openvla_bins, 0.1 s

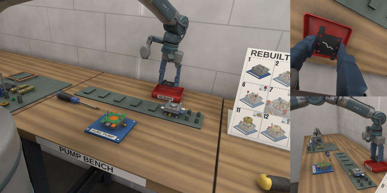R 78 -69 866, -17 87 46, -94 -29 20, 55. Base. Camera 372, 7 -90 -43

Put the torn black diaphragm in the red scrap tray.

129 129 129 128 128 128 153 128 128 128
